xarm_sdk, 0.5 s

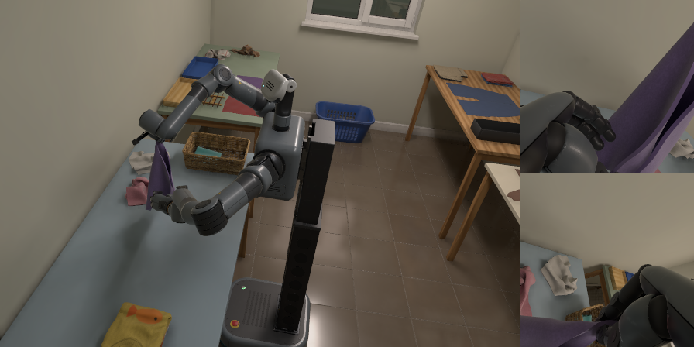R 528 13 1202, -27 -40 -87, 66 -74 14, 0, tips 17 43 122, 24 53 126, 6 42 122, -13 47 121. L 485 85 978, 7 -88 -47, -100 -8 0, 37, tips 17 -20 124, 26 -73 125, 6 -73 124, -15 -73 121. Base. Camera -18 1423 2098, 7 -82 -57, -98 -15 9
right.set_servo_cartesian([527.6, 13.1, 1202.3, 171.0, 27.9, 37.5])
right.set_gripper_position(0)
right.move_thumb(16.9, 42.6, 122.4)
right.move_index(24.0, 53.2, 125.7)
right.move_middle(5.6, 42.1, 122.1)
right.move_ring(-12.6, 47.1, 121.1)
left.set_servo_cartesian([485.3, 85.4, 978.2, -180.0, -62.3, -85.4])
left.set_gripper_position(325)
left.move_thumb(16.6, -20.1, 123.6)
left.move_index(25.9, -73.2, 124.7)
left.move_middle(5.6, -73.3, 124.4)
left.move_ring(-14.9, -73.4, 121.2)
base.move(0.0, 0.0, 0.0)

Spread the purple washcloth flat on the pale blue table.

right.set_servo_cartesian([527.6, 13.1, 1202.4, 171.0, 27.8, 37.4])
right.set_gripper_position(3)
right.move_thumb(20.9, 68.1, 109.2)
right.move_index(21.9, 31.8, 116.3)
right.move_middle(5.6, 38.9, 120.0)
right.move_ring(-13.0, 47.0, 121.1)
left.set_servo_cartesian([488.7, 82.9, 977.1, -180.0, -62.3, -85.3])
left.set_gripper_position(323)
left.move_thumb(16.7, -20.0, 123.6)
left.move_index(26.1, -72.8, 125.2)
left.move_middle(5.6, -73.7, 124.7)
left.move_ring(-15.2, -73.0, 121.2)
base.move(-0.1, 0.0, 0.0)
